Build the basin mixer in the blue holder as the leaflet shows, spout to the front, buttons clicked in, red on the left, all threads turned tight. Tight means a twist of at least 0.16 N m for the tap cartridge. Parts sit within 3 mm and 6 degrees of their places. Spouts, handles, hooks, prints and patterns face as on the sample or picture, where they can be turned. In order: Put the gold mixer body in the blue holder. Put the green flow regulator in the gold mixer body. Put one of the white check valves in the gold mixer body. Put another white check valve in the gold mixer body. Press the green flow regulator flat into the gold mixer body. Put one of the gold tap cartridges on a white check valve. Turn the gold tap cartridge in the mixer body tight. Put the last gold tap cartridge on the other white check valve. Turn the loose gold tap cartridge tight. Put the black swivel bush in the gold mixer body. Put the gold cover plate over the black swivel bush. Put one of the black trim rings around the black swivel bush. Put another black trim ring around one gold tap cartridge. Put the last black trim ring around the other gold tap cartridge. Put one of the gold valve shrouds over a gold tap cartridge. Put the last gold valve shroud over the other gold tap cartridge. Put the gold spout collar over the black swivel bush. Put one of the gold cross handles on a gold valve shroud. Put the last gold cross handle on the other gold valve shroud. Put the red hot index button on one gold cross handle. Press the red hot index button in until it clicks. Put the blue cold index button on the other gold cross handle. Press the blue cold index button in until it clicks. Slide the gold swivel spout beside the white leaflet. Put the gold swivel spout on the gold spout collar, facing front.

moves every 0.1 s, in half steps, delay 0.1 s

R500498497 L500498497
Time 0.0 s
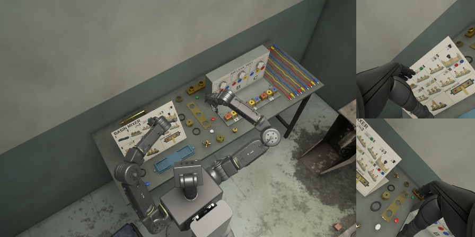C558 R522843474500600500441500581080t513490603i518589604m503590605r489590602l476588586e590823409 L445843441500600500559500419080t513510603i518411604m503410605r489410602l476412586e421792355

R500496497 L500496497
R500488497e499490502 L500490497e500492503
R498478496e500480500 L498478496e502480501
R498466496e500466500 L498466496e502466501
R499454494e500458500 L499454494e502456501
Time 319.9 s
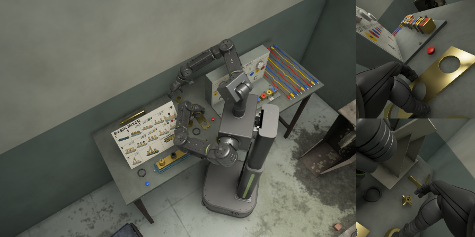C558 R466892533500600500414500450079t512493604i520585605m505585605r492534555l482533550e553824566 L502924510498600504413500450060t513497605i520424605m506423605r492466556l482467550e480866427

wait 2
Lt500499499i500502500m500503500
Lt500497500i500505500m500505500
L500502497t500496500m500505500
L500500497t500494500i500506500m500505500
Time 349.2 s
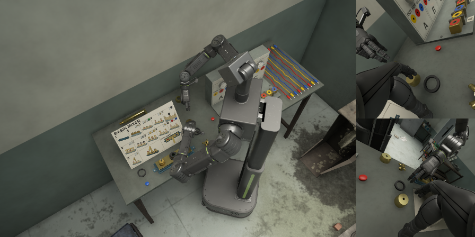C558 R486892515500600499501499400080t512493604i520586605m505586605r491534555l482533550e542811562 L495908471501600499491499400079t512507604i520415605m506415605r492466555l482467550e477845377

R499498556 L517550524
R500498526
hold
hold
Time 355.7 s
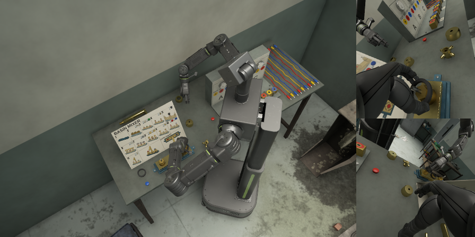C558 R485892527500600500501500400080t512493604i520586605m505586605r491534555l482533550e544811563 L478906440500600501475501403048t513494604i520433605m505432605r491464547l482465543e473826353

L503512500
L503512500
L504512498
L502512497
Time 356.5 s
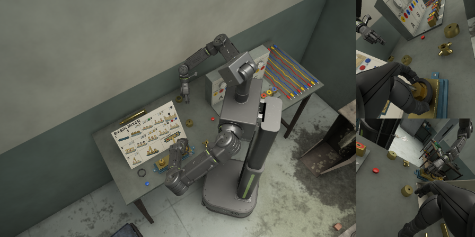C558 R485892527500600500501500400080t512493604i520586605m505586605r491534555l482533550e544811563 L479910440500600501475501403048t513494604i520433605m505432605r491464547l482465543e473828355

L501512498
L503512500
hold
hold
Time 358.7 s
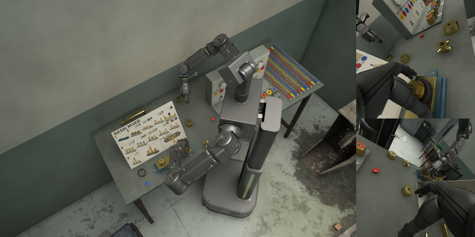C558 R485892527500600500501500400080t512493604i520586605m505586605r491534555l482533550e544811563 L478913440500600501475501403079t513506605i520415605m505414605r491466555l482467549e474829356

L502478497l500500501
L501454498
L497422498500498500500
L486402492500494500500l501500501
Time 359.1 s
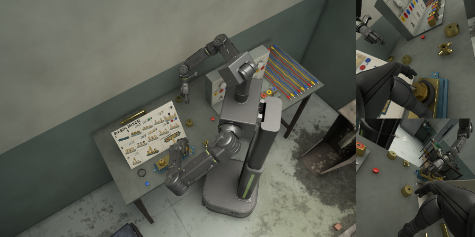C558 R485892527500600500501500400080t512493604i520586605m505586605r491534555l482533550e544811563 L478910440500600501475501403078t513506605i520415605m505415605r491466555l482467549e474828355

L459404478500482500500
L429426461500470500500
L406462451500460500500e512462459
L399492447500456500500e512474469
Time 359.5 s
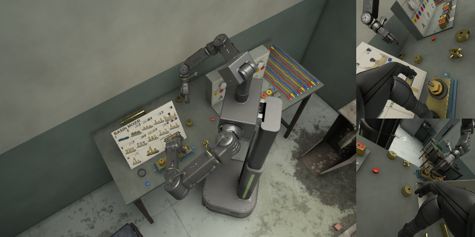C558 R485892527500600500501500400080t512493604i520586605m505586605r491534555l482533550e544811563 L470894436500600501486501401078t513506605i520415605m505415605r491466556l482467550e474820347

L400514448500454500500
L405524449500452500500
L408530452500452500500
L411532452499452502500
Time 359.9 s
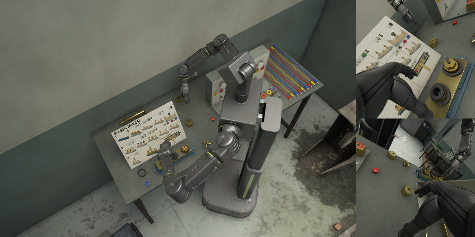C558 R485892527500600500501500400080t512493604i520586605m505586605r491534555l482533550e544810563 L453896427500600501514500401078t513506605i520415605m505415605r491466556l482467550e476817343

L412530453499452502500
L414530454499452502500
L411530454499452502500
L409532453499454502500
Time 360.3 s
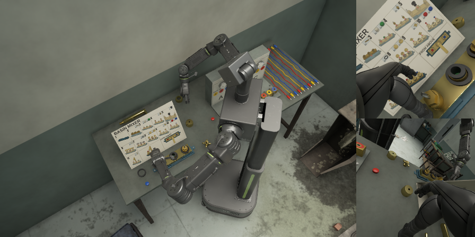C558 R485892527500600500501500400080t512493604i520586605m505586605r491534555l482533550e544810563 L438901420500600500541500409078t513506605i520415605m505415605r491466556l482467550e478819342

L405534452499454502500
L405538449499454502500
L402544450499454502500
L406550451499456502500
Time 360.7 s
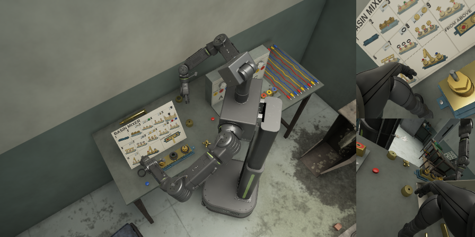C558 R485892527500600500501500400080t512493604i520586605m505586605r491534555l482533550e544810563 L423907412501600500562499421078t513506605i520415605m505415605r491466556l482467550e477823345

L429552464500466503500
L456550478500478503500e487528546
L482536488
L494518495
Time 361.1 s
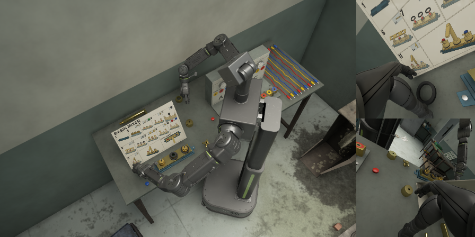C558 R485892527500600500501500400080t512493604i520586605m505586605r491534555l482533550e544810563 L410915406501600500577500436078t513506605i520415605m505415605r491466556l482467550e475828352

hold
hold
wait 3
L503500502
hold
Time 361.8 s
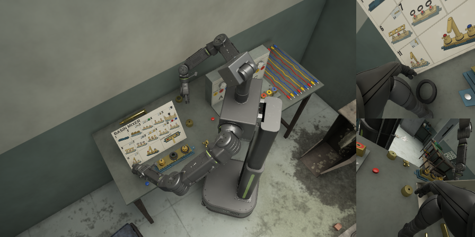C558 R485892527500600500501500400080t512493604i520586605m505586605r491534555l482533550e544810563 L409918405500600500578500438078t513506605i520415605m505415605r491466556l482467550e474829354

hold
L504498501
hold
hold
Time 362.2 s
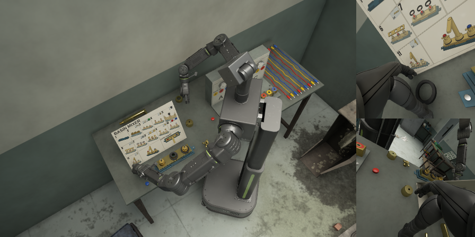C558 R485892527500600500501500400080t512493604i520586605m505586605r491534555l482533550e544810563 L409918405500600500578500437078t513506605i520415605m505415605r491466556l482467550e474829355

L500508503t500498500i500503500m500503500
L499518504t500495500i500505500m500505500
L498526506m500505500
L499528504t500496500i500504500m500505500
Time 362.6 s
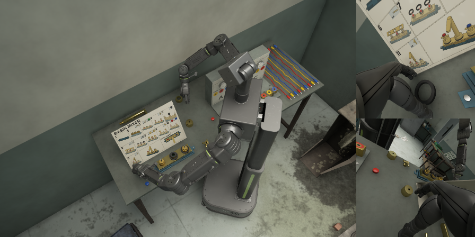C558 R485892527500600500501500400080t512493604i520586605m505586605r491534555l482533550e544810563 L409919406500600500578500437075t513505605i520417606m505417605r491466556l482467550e474830356

L502524501t500496500i500505500m500505500
L503518500t500496500m500505500
L501510498t500496500i500504500m500505500
Lt500496500i500504500m500505500
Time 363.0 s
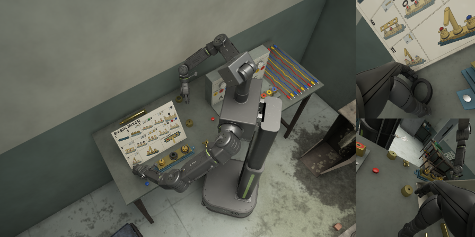C558 R485892527500600500501500400080t512493604i520586605m505586605r491534555l482533550e544810563 L408923406500600500578500437064t513499605i520423605m505423605r491466556l482467550e474833359

Lt500496500i500504500m500505500
Lt500496500i500504500m500505500
Lt500496500i500505500m500505500
Lt500496500i500505500m500505500
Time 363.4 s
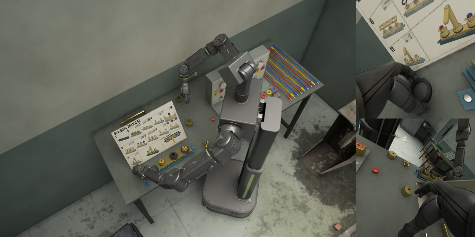C558 R485892527500600500501500400080t512493604i520586605m505586605r491534555l482533550e544810563 L408924407500600500578500437054t513495605i520428605m505428605r491466556l482467550e474833360

Lt500501500i500501500m501500500
Lt500494500i500502500m500502500r500500499l500500499
Lt500486499i500505499m500506499r500500497l500500498
Lt501480498i499508499m500509498
Ll501500498
Lt501481497i499510499m500510498r500500498l501500498
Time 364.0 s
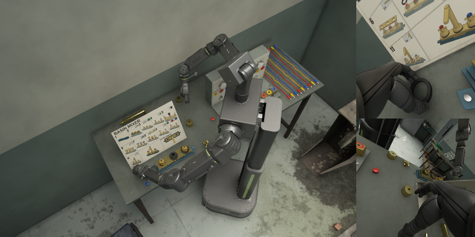C558 R485892527500600500501500400080t512493604i520586605m505586605r491534555l482533550e544810563 L408924406500600500578500437049t513493605i520431605m505430605r492466553l482467549e474833360

Lt501481498r500500498
Lr500500498l500500498
hold
Lr500500498l500500498
hold
L504496501
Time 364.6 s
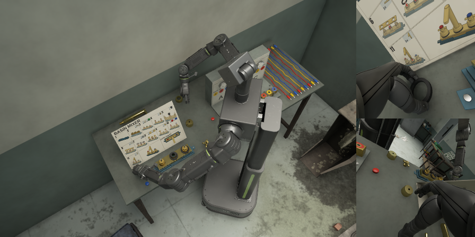C558 R485892527500600500501500400080t512493604i520586605m505586605r491534555l482533550e544810563 L408924406500600500578500437049t513492604i520431605m505431605r492466550l482467545e474833360

L507480501t502481498r500499498l500499498
L515458504
L535430510500502500500
L556410517500504500500
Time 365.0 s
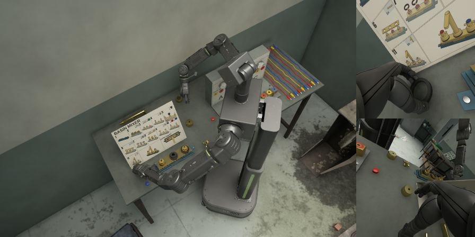C558 R485892527500600500501500400080t512493604i520586605m505586605r491534555l482533550e544810563 L408922407500600500578500437049t513492605i520431605m505431605r492466548l482466544e474832358

L574398523500506500500r500499499l500499499
L582394525500506500500
L590396528501506498500
L592402530501508498500
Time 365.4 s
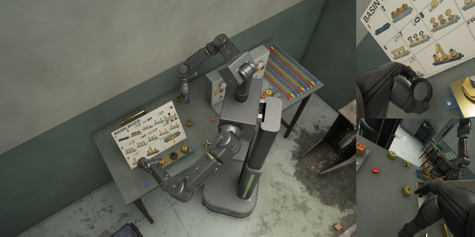C558 R485892527500600500501500400080t512493604i520586605m505586605r491534555l482533550e544810563 L419906410499600499576500435049t513492605i520431605m505431605r492465547l482465543e478825345

L599416533501508498500e521466458
L602440533500508497500
L584498526500506497500
L557556518500506497500
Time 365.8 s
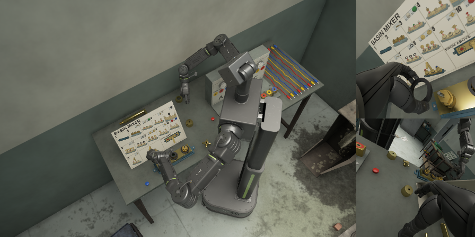C558 R485892527500600500501500400080t512493604i520586605m505586605r491534555l482533550e544811563 L437890416499600500573500432049t513492605i520431605m505431605r492465547l482465542e483820337

L531584509
L513576503501504498500
L506546499
hold
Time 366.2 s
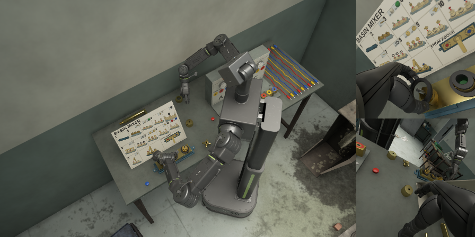C558 R485892527500600500501500400080t512493604i520586605m505586605r491534555l482533550e544811563 L442903418500600500572499430049t513492605i520431605m505431605r492465547l482465542e484825339

hold
hold
hold
L501500498
hold
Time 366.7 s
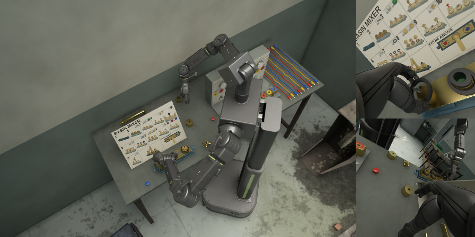C558 R485892527500600500501500400080t512493604i520586605m505586605r491534555l482533550e544811563 L442904418500600500572500430049t513492605i520431605m505431605r492465547l482465542e484827339

L501502498
L500504500499500502500
L498508499
L498512499
L500514497
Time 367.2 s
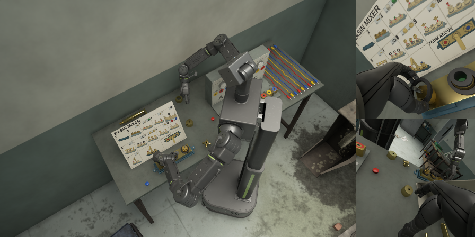C558 R485892527500600500501500400080t512493604i520586605m505586605r491534555l482533550e544811563 L442905418500600499571500430049t513492605i520431605m505431605r492465547l482465542e484827340

L501514498
L503512500
L503512500
L503512500
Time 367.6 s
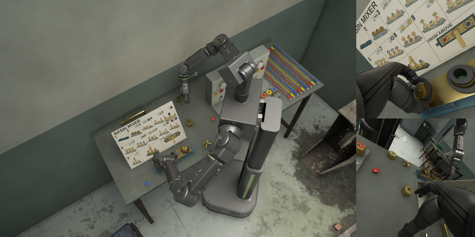C558 R485892527500600500501500400080t512493604i520586605m505586605r491534555l482533550e544811563 L441907418500600499572500430049t513492605i520431605m505431605r492465547l482465542e484828340

L501512498
L501512498
L501514498
L501514498
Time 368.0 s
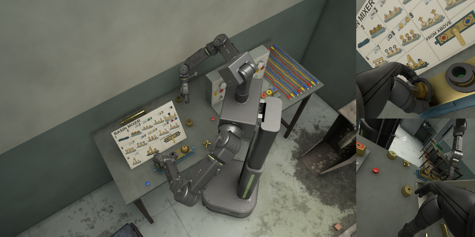C558 R485892527500600500501500400080t512493604i520586605m505586605r491534555l482533550e544811563 L441910418500600499571500430049t513492605i520431605m505431605r492465547l482465542e485830341

L503514500
L503512500
L503512500
L501510498
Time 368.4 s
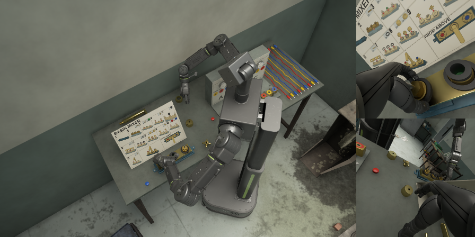C558 R485892527500600500501500400080t512493604i520586605m505586605r491534555l482533550e544811563 L441912418500600499571500430049t513492605i520431605m505431605r492465547l482465542e485831342

hold
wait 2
Lt500490500i499505500m500505500
Lt500501500i500501500m500501500
Li500499500m500499500
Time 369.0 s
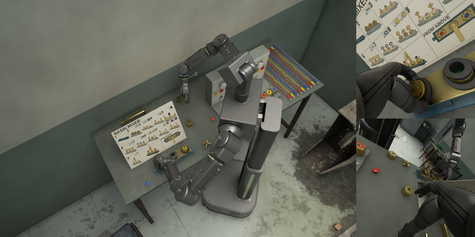C558 R485892527500600500501500400080t512493604i520586605m505586605r491534555l482533550e544811563 L441913418500600499571500430049t513493605i520431605m505431605r492465547l482465542e485832342

Lt500501500i500498500m500498500
Lt500501500i500497500m500497500
Lt500502500i500497500m500496500
Lt500507500i500491500m500489501r500500502l500501503
Lt500512499i500486500m500482500r500501503
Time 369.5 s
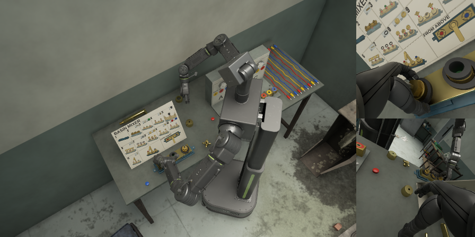C558 R485892527500600500501500400080t512493604i520586605m505586605r491534555l482533550e544811563 L441913418500600499572500430054t513496605i520428605m505429604r492465547l482465542e485832342

Li500490500m500487500r500502504l501502505
Lt499506500i500494500m500494500r500501505l500501502
Li500498500
Lr500500503l500500501
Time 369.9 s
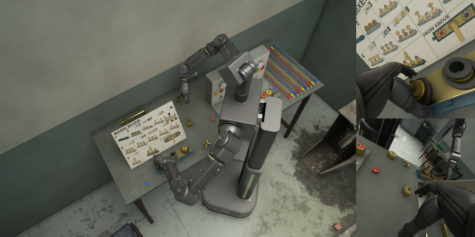C558 R485892527500600500501500400080t512493604i520586605m505586605r491534555l482533550e544811563 L441914418500600499572500430080t513508604i520415605m505413605r492466551l482467547e485832342

hold
Lr500500502
L503488500l500500501
L503470500l500500501
L509444502l500500501
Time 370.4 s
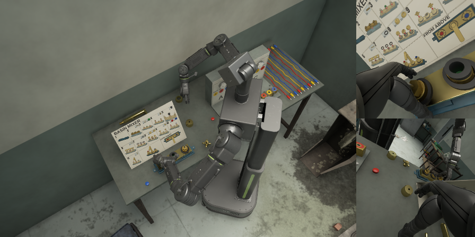C558 R485892527500600500501500400080t512493604i520586605m505586605r491534555l482533550e544811563 L441913418500600499572500430080t512508604i520414605m505414605r492466555l482467548e485832342

L522420507l501500502e498464478
L547414517500504500500e502464476
L579428530500510500500e505478481
L603450541500518500500e507496491
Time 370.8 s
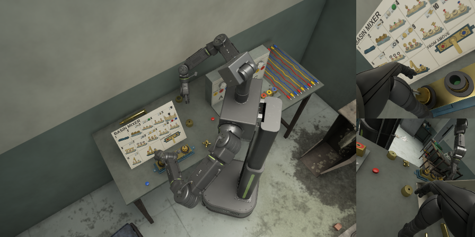C558 R485892527500600500501500400080t512493604i520586605m505586605r491534555l482533550e544811563 L446900420499600499571500429080t512508604i520414605m505414605r492466556l482467550e485827339

L616472544500522500500e508512499
L621486548501524498500e505522509
L621496551501524498500e503532518
L617502558501526498500
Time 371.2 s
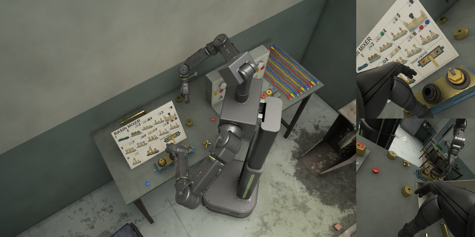C558 R485892527500600500501500400080t512493604i520586605m505586605r491534555l482533550e544811563 L465895428499600499561500421080t512508604i520414605m505414605r492466556l482467550e487827337

L612506569501528498500
L597510583501528498500
L582514596500528500500
L561518610500528500500e470554604
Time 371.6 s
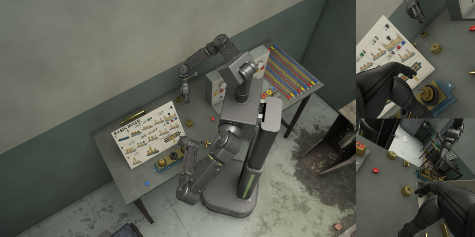C558 R485892527500600500501500400080t512493604i520586605m505586605r491534555l482533550e544811563 L483896440500600500548500412080t512508604i520414605m505414605r492466556l482467550e486836344

L540522619500528500500
L519526623501528498500
L505528625501528498500
L495528624501528498500
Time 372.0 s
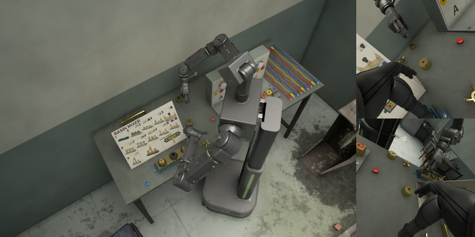C558 R485892527500600500501500400080t512493604i520586605m505586605r491534555l482533550e544810563 L490901461500600499533499406080t512508604i520414605m505414605r492466556l482467550e481844363

L491530623502526501500e476504627
L488532621502524501500e483498624
L490538615502520501500e493496620
L491542595503516500500
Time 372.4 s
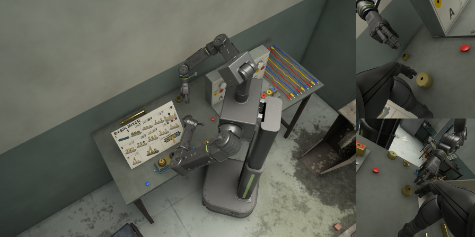C558 R485892528500600500501500400080t512493604i520586605m505586605r491534555l482533550e544811563 L488907482500600499518499402080t512508604i520414605m505414605r492466556l482467550e477846385

L494546562503510500500
L496538530503506500500
L498524509
hold
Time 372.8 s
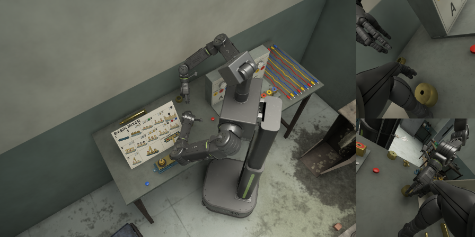C558 R485892528500600500501500400080t512493604i520586605m505586605r491534555l482533550e544810563 L488913493500600499511499401080t512508604i520414605m505414605r492466556l482467550e478846399

hold
hold
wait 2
L501498496
L499498494
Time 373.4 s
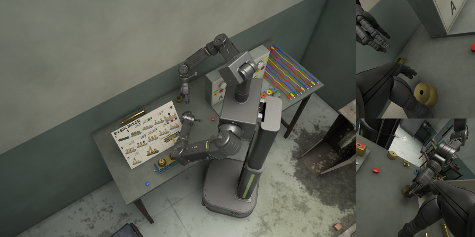C558 R485892528500600500501500400080t512493604i520586605m505586605r491534555l482533550e544811563 L487915494500600500511500401080t512508604i520414605m505414605r492466556l482467550e479847400

hold
hold
hold
L500506497t500496500i500502500m500503500
L498516499499500502500t500494500i500505500m500505500
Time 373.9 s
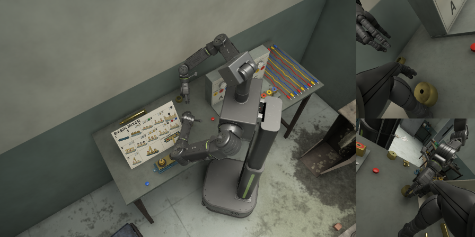C558 R485892527500600500501500400080t512493604i520586605m505586605r491534555l482533550e544811563 L487915493500600500511500401080t512508604i520414605m505414605r492466556l482467550e479847399

L500526500t500494500
L500532500t500495500i500504500m500505500
L503532500t500494500i500504500m500505500
L501530498t500494500i500505500m500505500
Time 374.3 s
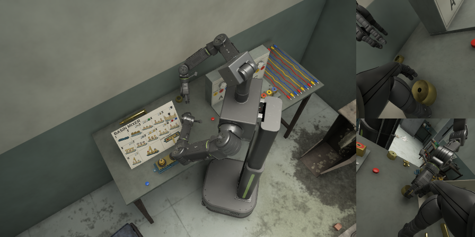C558 R485892527500600500501500400080t512493604i520586605m505586605r491534555l482533550e544810563 L487918493500600499511500401069t513501604i520419605m505419605r492466556l482467550e480848401

L501520498t500494500i500504500m500505500
L500512497t500494500i500504500m500505500
Lt500495500i500505500m500505500
L502502497t500495500m500505500
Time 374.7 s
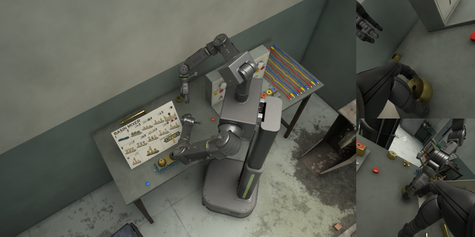C558 R485892527500600500501500400080t512493604i520586605m505586605r491534555l482533550e544810563 L486923494500600499511499401058t513495604i520424605m505424605r492466556l482467550e482849402

Lt500495500i500505500m500505500
Lt500501500i500505500m500505500
Lt500501500i500505500m500501500
Lt500494500i500501500m500502500
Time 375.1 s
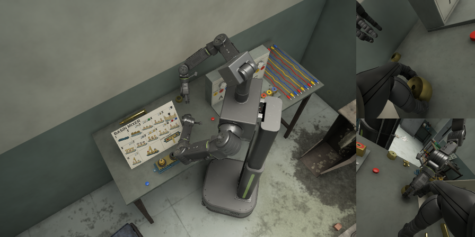C558 R485892527500600500501500400080t512493604i520586605m505586605r491534555l482533550e544811563 L487923493500600500511500401049t512492604i520430605m505430605r492466556l482467550e482850402

Lt501483499i499504500m500505499r500500498l500500498
Lt502475496i499508499m500510498
Lt502476495i499510499m500511497r500500497
L501496498t502477495i499512499m500513497l500500498
L502480494r500500498
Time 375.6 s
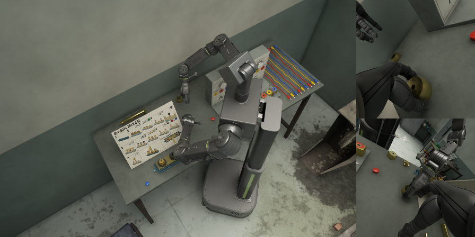C558 R485892527500600500501500400080t512493604i520586605m505586605r491534555l482533550e544811563 L487923493500600499511500401045t513488605i520430605m505430605r492466554l482467548e482850402

L502460484r500500498l501500498
L505440455502504501500t501477495r500500498l501500498
L507428424500506500500e461468420
L510426398500510500500r500500498l500500498e459460401
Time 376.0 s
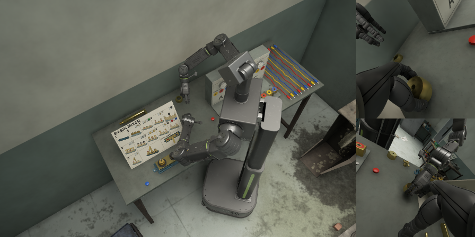C558 R485892528500600500501500400080t512493604i520586605m505586605r491534555l482533550e544811563 L487918491499600500511500401045t513488604i520430606m505430605r492466551l483467546e480848398

L513426388500510500500e463454393
L514430383500512500500r499500498
L514432380498512499500
L511434381498514499500
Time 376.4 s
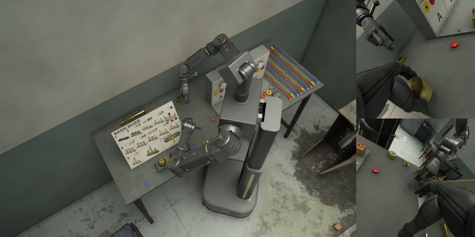C558 R485892527500600500501500400080t512493604i520586605m505586605r491534555l482533550e544811563 L488906474499600500505500400045t513488604i520431606m505430605r492466549l483467544e474842380

L505434378498514499500r500499499l500499499
L492438378498514499500
L475442380498514499500
L452452387498514499500
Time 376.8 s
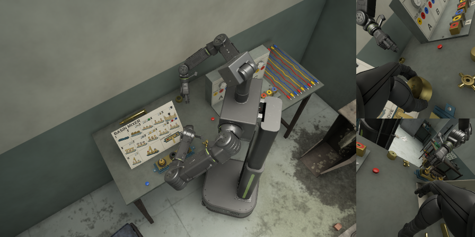C558 R485892527500600500501500400080t512493604i520586605m505586605r491534555l482533550e544811563 L489894453499600500497500400045t513488604i520431606m505430605r492466548l482466543e473831360

L429460397498514499500e505392420
L408472411498512499500e501396444
L390482423498512499500e499414466
L380490435500512500500
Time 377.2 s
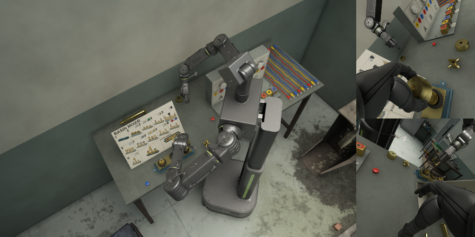C558 R485892527500600500501500400080t512493604i520586605m505586605r491534555l482533550e544811563 L479887435499600500489499401045t513488604i520431606m505430605r492466548l482466543e474814345

L375496441499512502500
L376504447500512503500
L380516448500510500500
L397540456500510500500
